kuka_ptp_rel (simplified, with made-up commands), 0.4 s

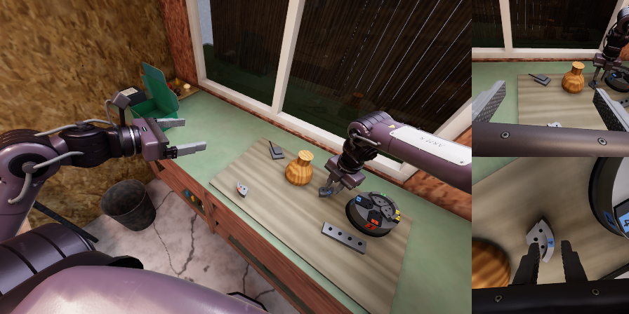R joints 92 18 -114 58 -71 14 -6, 606 -165 66, 0 0 -100, -66 -75 0, 26. L joints -34 44 61 144 -59 9 -101, 421 272 337, 79 -53 -31, -55 -84 4, 110. Torso joints 770. Base. Camera 129 31 640, 63 25 -74, 37 -93 0

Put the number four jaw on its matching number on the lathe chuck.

R: PTP_REL {A1 -0.28, A2 0.26, A3 -0.01, A4 0.23, A5 0.26, A6 -0.27, A7 0.01}
